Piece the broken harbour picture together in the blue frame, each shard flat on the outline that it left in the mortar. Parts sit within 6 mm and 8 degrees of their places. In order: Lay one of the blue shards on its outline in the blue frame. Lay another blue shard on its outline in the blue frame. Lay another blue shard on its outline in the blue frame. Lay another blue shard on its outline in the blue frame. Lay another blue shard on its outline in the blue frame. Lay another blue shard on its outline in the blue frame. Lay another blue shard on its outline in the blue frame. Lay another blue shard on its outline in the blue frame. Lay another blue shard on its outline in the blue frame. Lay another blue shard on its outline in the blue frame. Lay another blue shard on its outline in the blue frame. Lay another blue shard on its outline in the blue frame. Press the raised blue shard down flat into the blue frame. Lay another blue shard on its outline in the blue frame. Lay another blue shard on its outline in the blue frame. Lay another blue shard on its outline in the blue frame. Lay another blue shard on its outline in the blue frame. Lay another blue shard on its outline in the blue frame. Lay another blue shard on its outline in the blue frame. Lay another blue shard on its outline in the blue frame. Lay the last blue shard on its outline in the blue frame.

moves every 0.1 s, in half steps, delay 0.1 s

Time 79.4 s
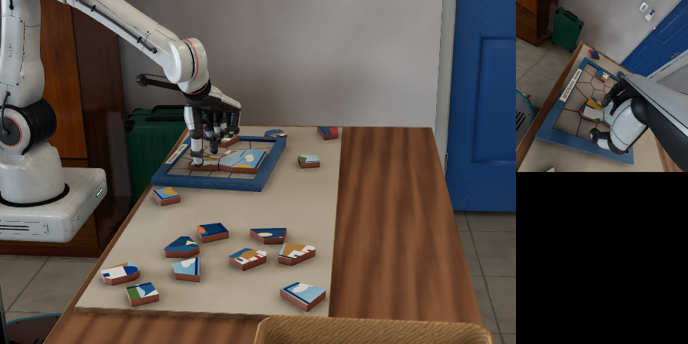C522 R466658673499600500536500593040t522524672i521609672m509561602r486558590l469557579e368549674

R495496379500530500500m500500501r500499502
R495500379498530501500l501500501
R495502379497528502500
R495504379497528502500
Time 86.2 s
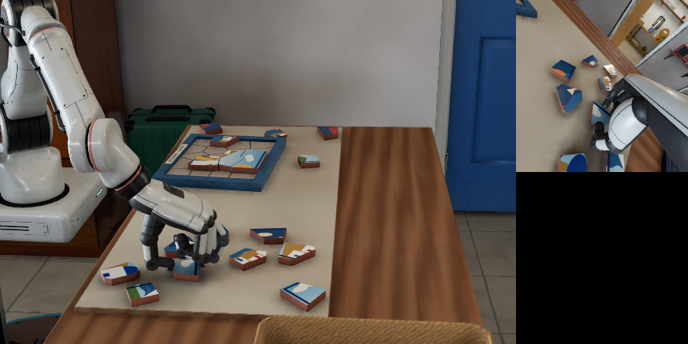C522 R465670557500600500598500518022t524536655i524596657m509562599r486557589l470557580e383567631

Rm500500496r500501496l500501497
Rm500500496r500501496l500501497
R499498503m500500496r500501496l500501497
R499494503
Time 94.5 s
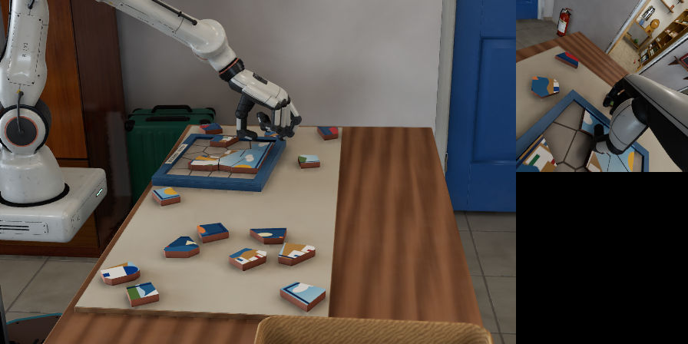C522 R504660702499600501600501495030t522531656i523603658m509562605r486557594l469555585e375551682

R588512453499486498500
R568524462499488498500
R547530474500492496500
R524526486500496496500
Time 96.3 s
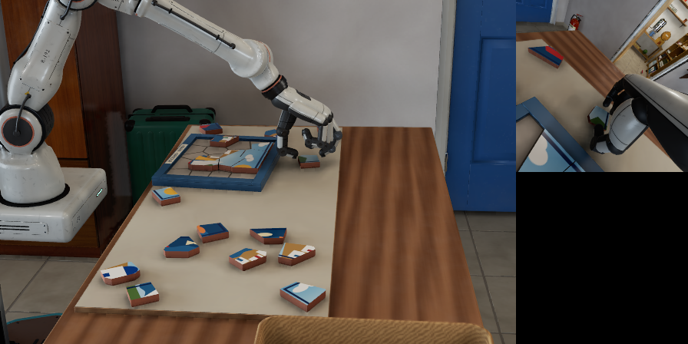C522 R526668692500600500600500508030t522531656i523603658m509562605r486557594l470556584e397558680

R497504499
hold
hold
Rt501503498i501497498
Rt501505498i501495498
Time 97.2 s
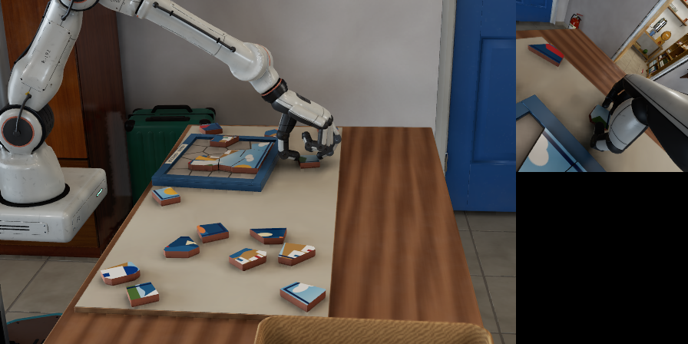C522 R526670692500600500600500508023t523535655i524597657m509562605r486557594l470556584e397558680

Rt501508498i501493497m500500497r500500497l500500498
Rt501513496i502489495m500499495r500500496l501500496
Rt501515495i502487494r500500496
Ri502486494m500500495r500500496l501501496
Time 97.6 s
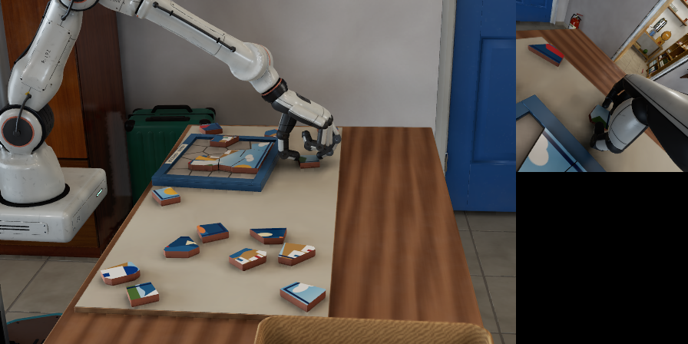C522 R526670692500600500600500508022t523535655i524597657m509561601r486557590l470556582e397558680

Rm500500495r500500496l501501496
Rr500501496
Rm500500496r500501496l500501497
Rm500500496r499501496l500501497
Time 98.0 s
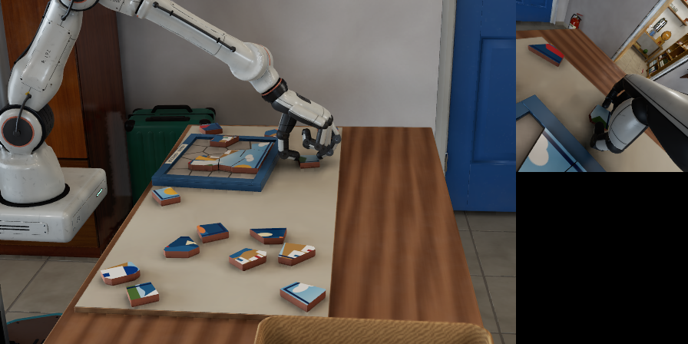C522 R526670692500600500600500508022t523535655i524597657m509561596r486557586l471557577e397558680

R497496499
R497492499m500501496r499501497l500501497
R497478499
R495468498
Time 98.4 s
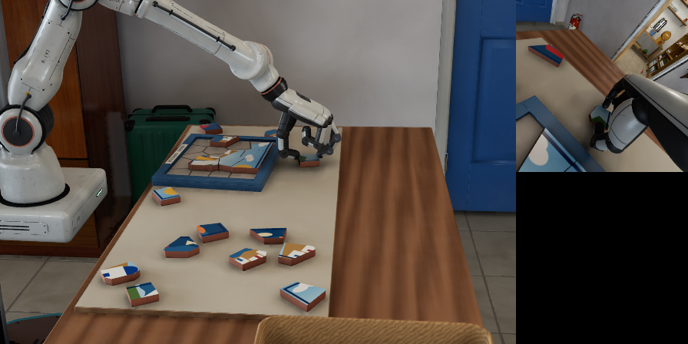C522 R526669692500600500600500508023t524535655i524597657m509562591r486558581l469558574e397558680

R479462491500504500500m500502499r500502499l500501499
R457464480500508500500
R426466466500514500500
R400472455501518502500r500502499
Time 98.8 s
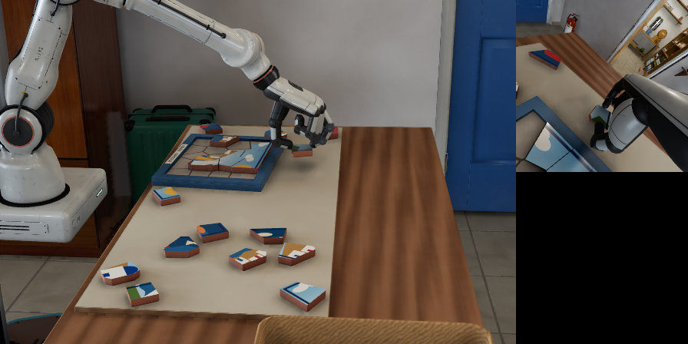C522 R520661689501600500600499504024t524535655i524597657m509564589r486560580l469560572e390555680

R389480449499518503500
R387490448499518503500
R388500450499518503500
R390506451497516504500
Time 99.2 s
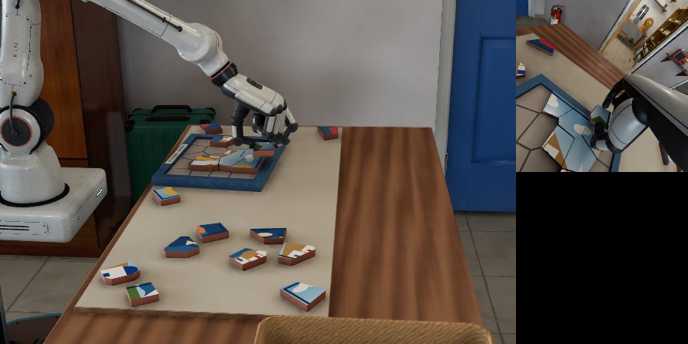C522 R497657678502600501599499490024t524535655i524597657m509564589r486561579l469560572e368549679

R399510453497518504500
R414514461499518503500
R439514472500512504500
R461510483498508505500
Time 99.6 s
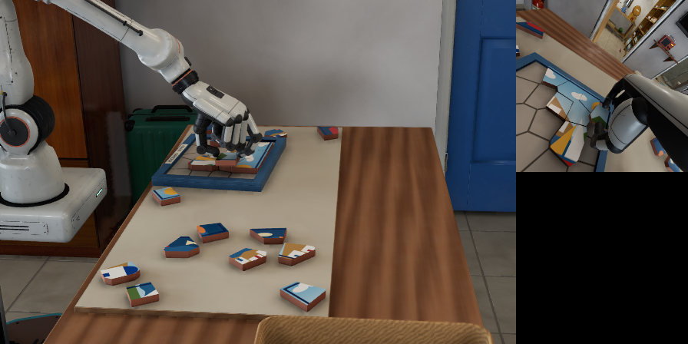C522 R477659669502600501597499477024t524535655i524597657m509564589r486561579l469560572e348549680

R481506490
hold
hold
hold
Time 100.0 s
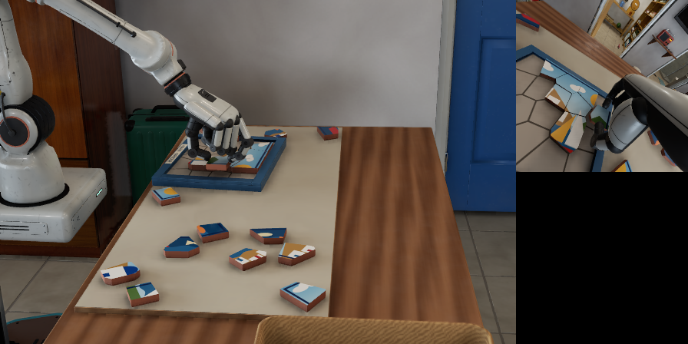C522 R474660668500600500597500475024t524535655i524597657m509564589r486561579l469560572e345549680

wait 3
R496502500
R494506501503498501500
R494510501504498500500
R496512500
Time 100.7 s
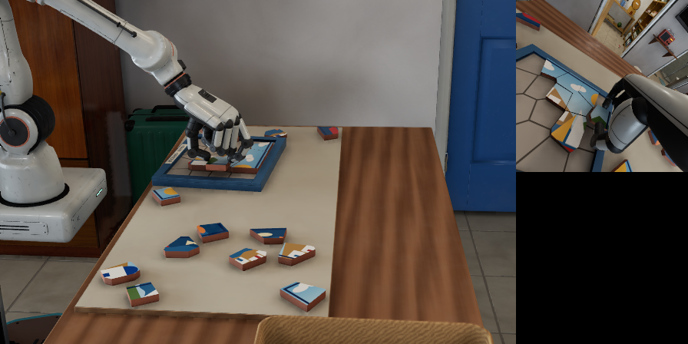C522 R473661668499600501597501475024t524535655i524597657m509564589r486561579l469560572e345549680

R497512499
R497510499
R496508500
R497508502
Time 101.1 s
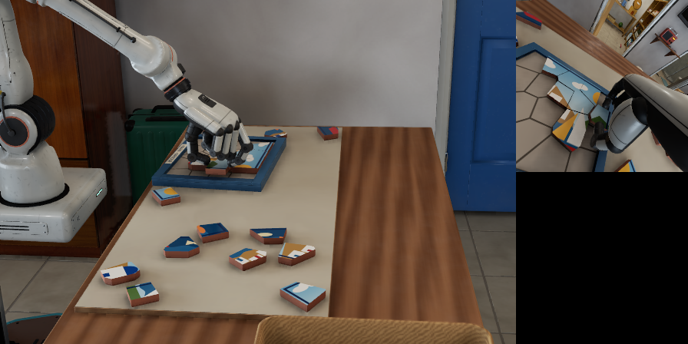C522 R473663668499600502597501476024t524535655i524597657m509564589r486561579l469560572e346549680

R498510501
R498510501
R497506499
hold
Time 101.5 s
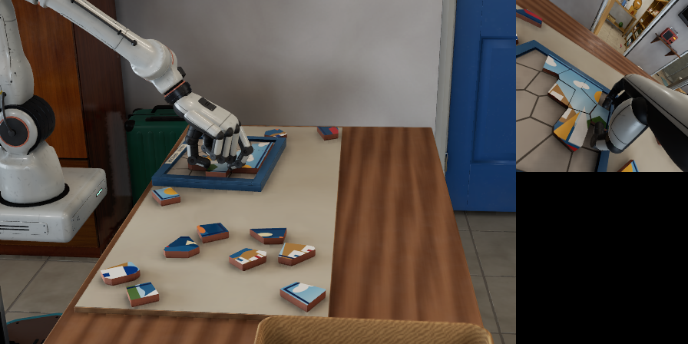C522 R473665668499600502597501476024t524535655i524597657m509564589r486561579l469560572e347549680

hold
hold
Rt500509497i501492497
Rt500501500i500499500
Rt500499500i500501500
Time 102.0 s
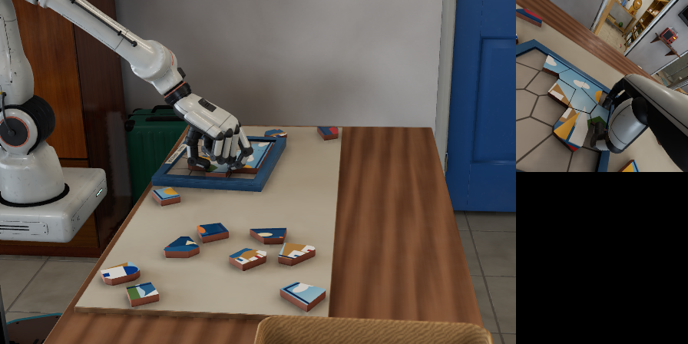C522 R473665668499600502597501475024t523535655i524597657m509564589r486561579l469560572e347549680

Rt500498500i500502500
Rt500497500i500503500
Rt499496502i499505502m500499506r500497504l501497503
Ri499504501m500499508r500496505l500498504
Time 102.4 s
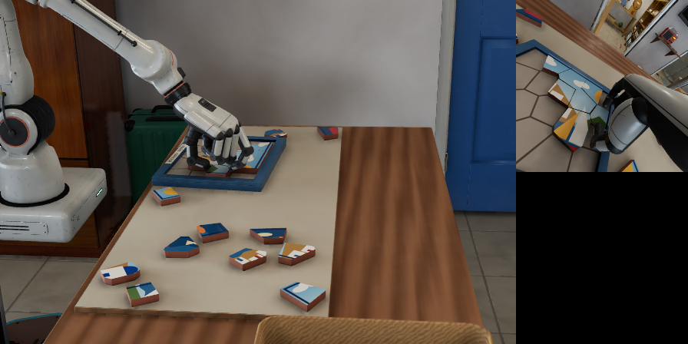C522 R473665668499600502597501475027t523533655i524599657m509564590r486561580l469560572e347549680

Rt500498501m500500508r500497510l501497508
Rm500500508l500500505
Rm500499507r500499505l501500503
Rm500499506r500500503l500500502
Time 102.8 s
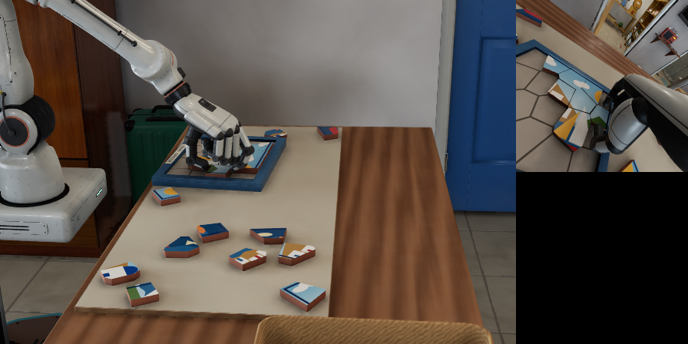C522 R473665668499600502597501475031t523530657i523603658m509563601r486557590l469557580e347549680

R498498501r500500503l500500502
R498492501i500499500l500500502
R497484499r500500502l501500502
R492480490500502500500
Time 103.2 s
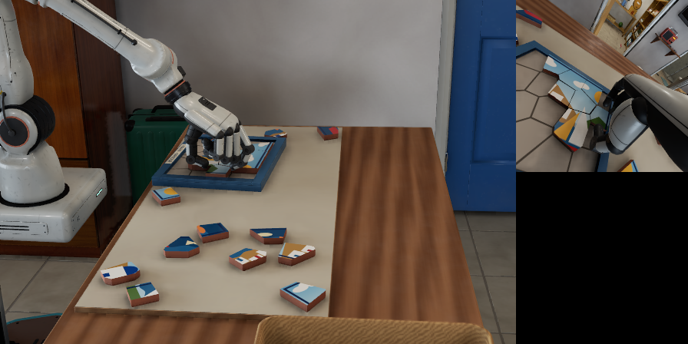C522 R473664668499600502597501475031t523530657i523602658m509562605r486557593l469557582e347549680

R488482475500508500500l501499502
R481484449500514500500
R470488416500518500500
R461490396500520500500
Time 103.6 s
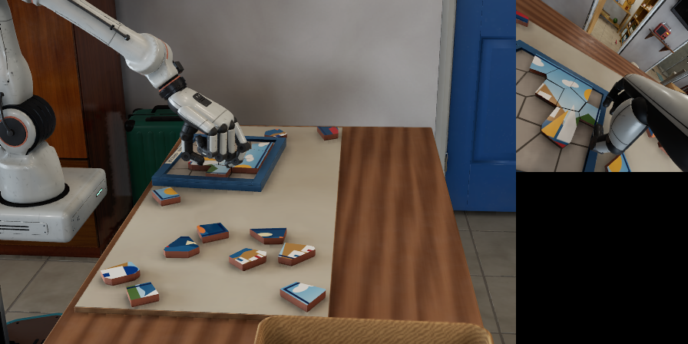C522 R470660660500600502595501468030t523530657i523602658m509562605r486557594l470556584e343549681

R458494391498520501500
R458496391497522502500
R457500389497522502500
R458500386497522502500
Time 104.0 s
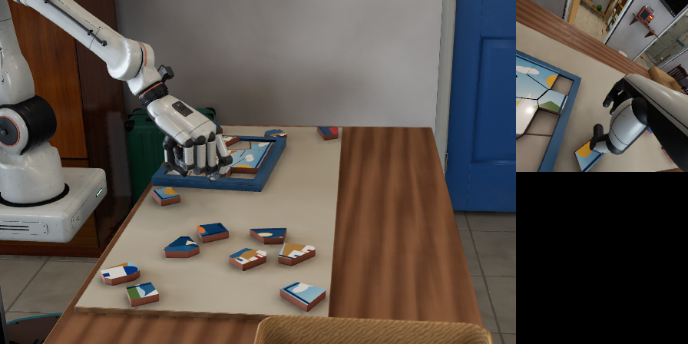C522 R462659637500600503589501454030t523530657i523602658m509562605r486557594l470556584e342550685

R458502388497522502500
R456502387497522502500
R457502389496522500500
R457502389496522500500
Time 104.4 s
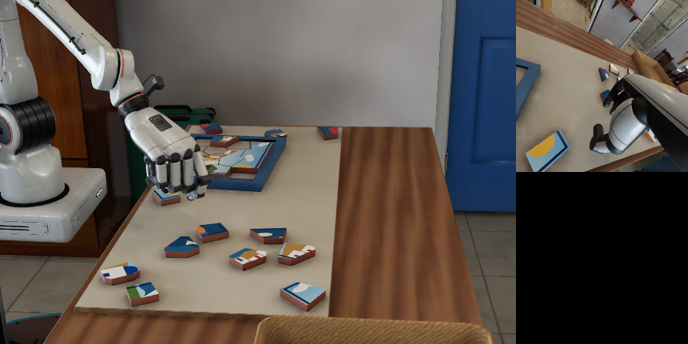C522 R454659613500600503580501440030t523530657i523602658m509562605r486557594l470555584e347549686

R457502389497522502500
R456502387497522502500
R455502386497522502500
R455506390497520502500
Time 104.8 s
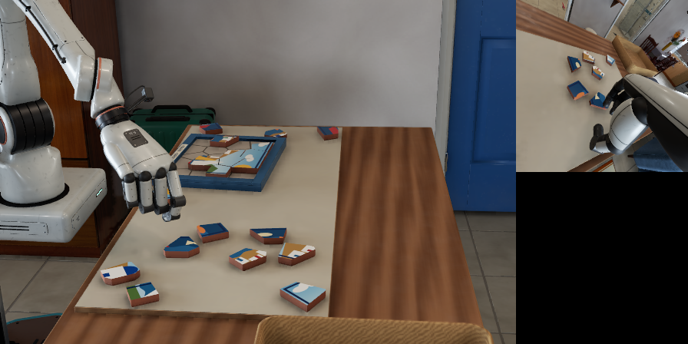C522 R446659589501600502569501428030t523530657i523602658m509562605r486557594l470556584e355548680

R454510388497522502500
R458518395497522502500
R463524408495522503500
R471526427495520503500
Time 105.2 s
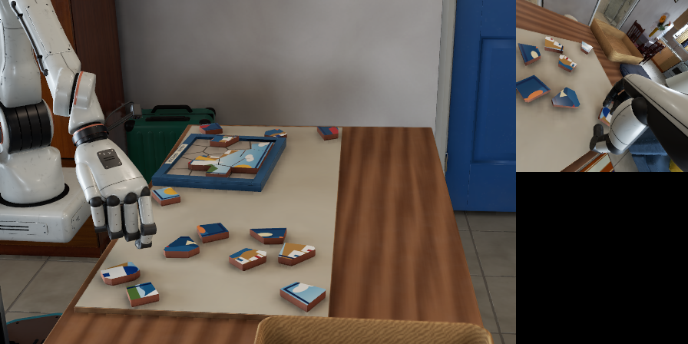C522 R438661566501600502556501417030t523530657i523602658m509562605r486557594l470556584e362549669

R478524448497514502500
R485518469497508502500
hold
hold
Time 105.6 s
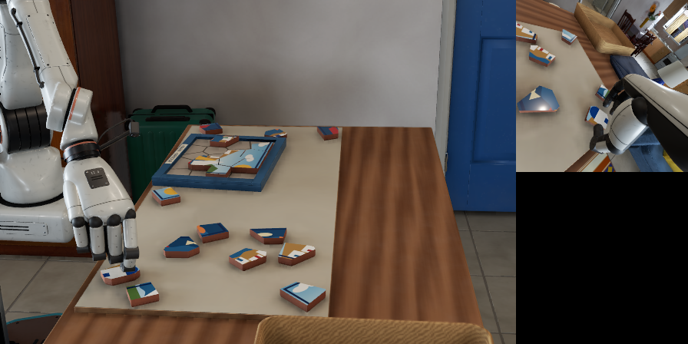C522 R435665556500600501548501413030t523530657i523602658m509562605r486557594l470556584e366551661

hold
hold
hold
hold
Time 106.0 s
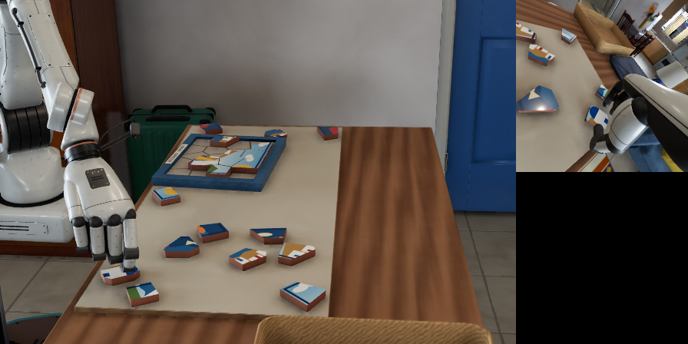C522 R435665556499600500548500413030t523530657i523602658m509562605r486557594l470556584e366551661

R495506498501500497500
R495514496501502497500
R496518497
R497516499
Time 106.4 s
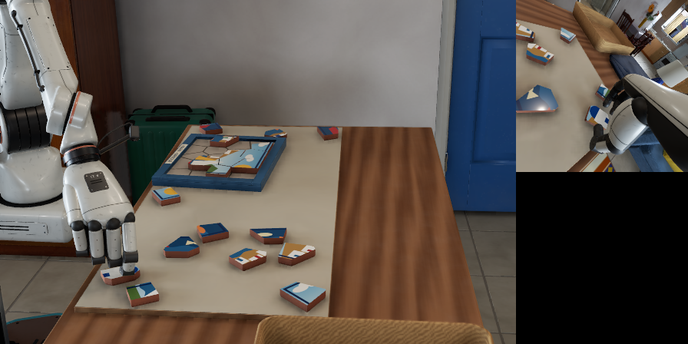C522 R435667555500600501548500412030t523530657i523602658m509562605r486557594l470556584e366551660

R496512500
R496510500
R496506500
hold
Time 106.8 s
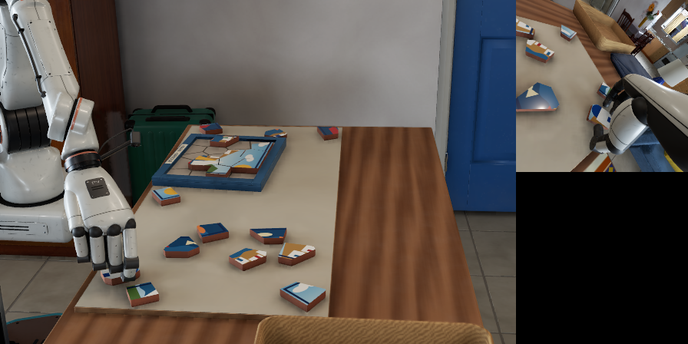C522 R435670555500600501548500412030t523530657i523602658m509562605r486557594l470556584e367551659

hold
Rt500503498i500498498
Rt501505498i501495499
Ri501496499
Ri500495500
Ri501495500
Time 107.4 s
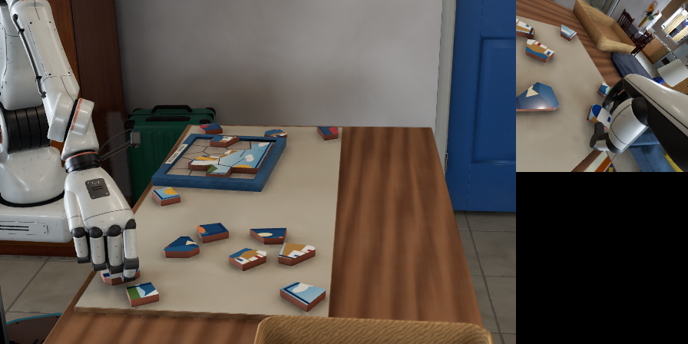C522 R435670555500600500548500412024t524535655i524597657m509562605r486557594l470556584e367551659

Rt500505500i500495500
Ri500498500
Rt500500499
Rt500505498i501494497m500500498r500500498l500500499
Rt501510496i502488495m500499495r500500496l500500496
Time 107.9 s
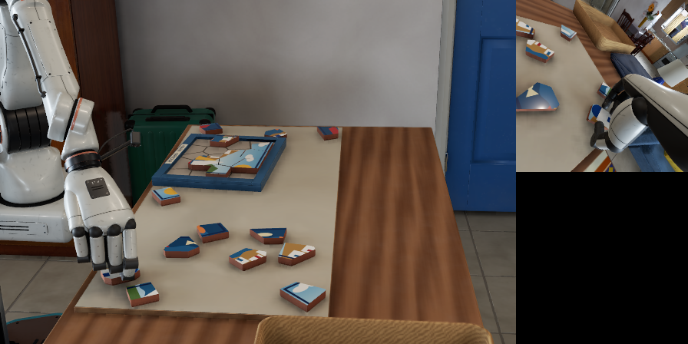C522 R435669555500600500548500412020t524537655i524595657m509562605r486557594l470556584e367551659

Rt501514496i502486494r500500496l501501496
Rt501514495m500500495r500500496l501501496
Rt501515495i503485494m500500495r500500496l501501496
Rr500500496
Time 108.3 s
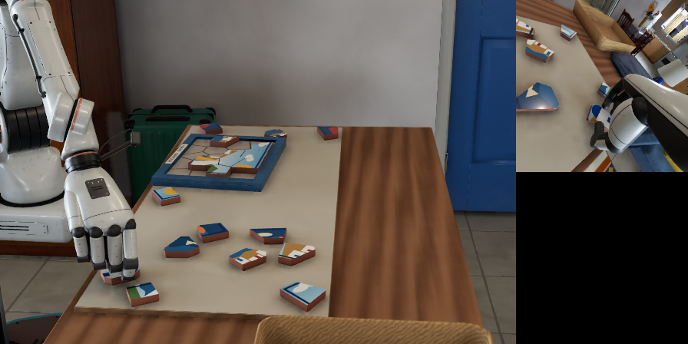C522 R435670555500600500548500412020t524536655i524594657m509561600r486557589l470556580e367551659

Rm500500496r500501496l500501497
Rm500500496r499501496l500501497
R497498502
R497492502m500501496r499501497l500501497
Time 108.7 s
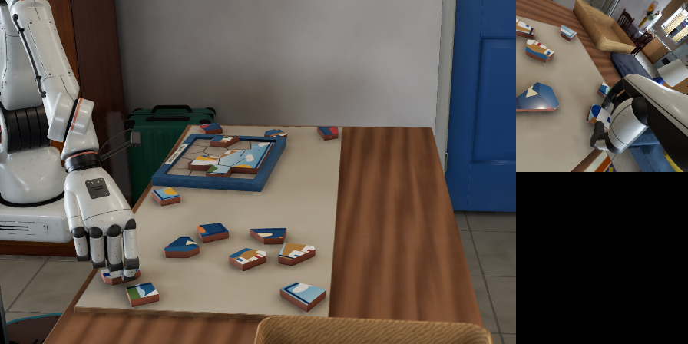C522 R435670555500600500548500412020t524536655i525594657m509562594r486557584l470558576e367551659

R496478500
R497468502r500502498l500501498
R502462520500502500500m500502498r500502498
R509464541500506500500
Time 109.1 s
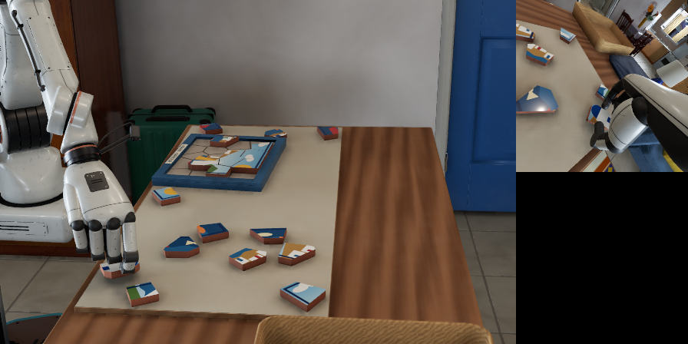C522 R435665555500600500548500412021t524536655i525593657m509563590r486558581l469559573e366551661

R520468573500510500500m500501499r500502499
R530472600500512500500
R534480611500512500500
R534488611502512499500
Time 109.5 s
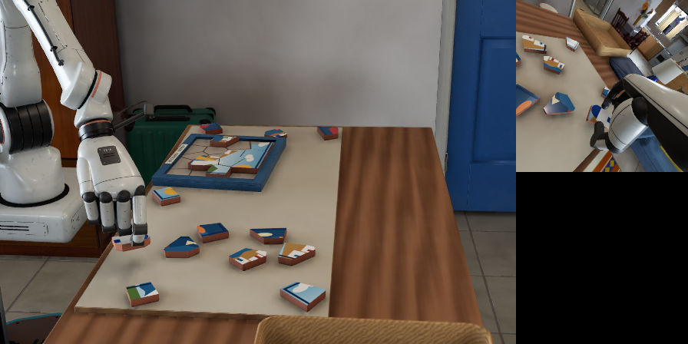C522 R440658570501600500541499409022t524536655i525593657m509564589r486561580l469559572e361549673

R534496611503510501500
R534500611503510501500
R534502611503512501500
R534502611503512501500
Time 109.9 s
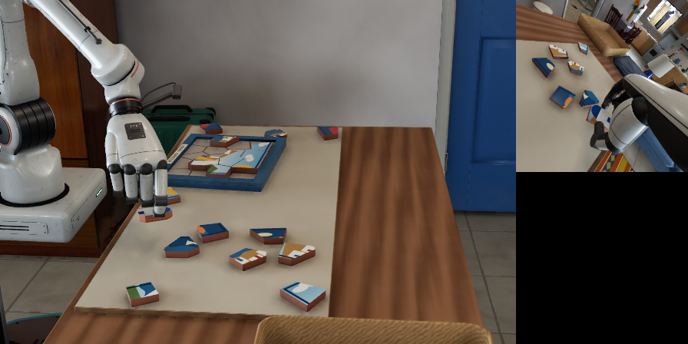C522 R447657594501600499533499406022t524536655i525593657m509564589r486561580l469559572e352549682

R535502613504510500500
R535502613504510500500
R535502613504512500500
R536504615505512502500
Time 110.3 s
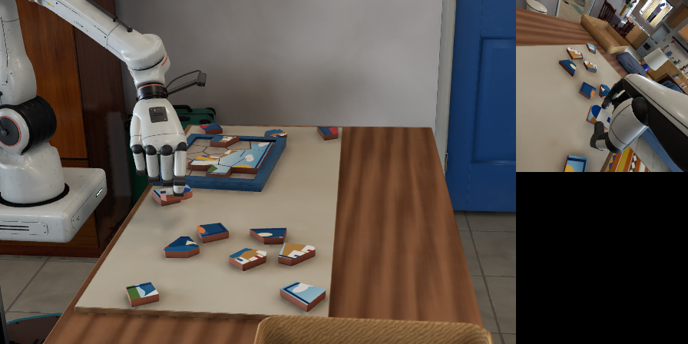C522 R455656618501600498524498403022t524536655i525593657m509564589r486561580l469559572e349549681

R535504613505510502500
R535504613505510502500
R534502611505510502500
R535502613505510502500
